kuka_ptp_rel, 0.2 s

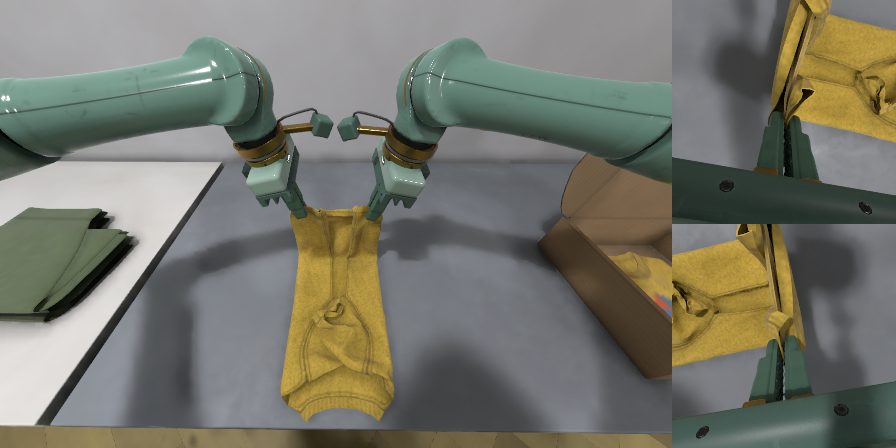R joints 117 32 -88 105 129 -97 12, 523 -67 150, 9 23 -97, 100 0 10, 4. L joints 118 32 -89 105 129 -94 11, 527 65 152, 10 -25 -96, -99 -1 -11, 4. Torso joints 189. Base. Head 0 45. Camera 221 0 423, 70 0 -71, 0 -100 0

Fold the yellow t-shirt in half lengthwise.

R: PTP_REL {A1 0.10, A2 0.05, A3 0.00, A4 0.23, A5 0.00, A6 0.02, A7 0.17}
R: GRIP(0.0)
L: PTP_REL {A1 0.09, A2 0.08, A3 0.01, A4 0.24, A5 0.00, A6 0.02, A7 0.15}
L: GRIP(3.8)
SET_base({forward -28.3, left 0.0, turn_left 0.00})
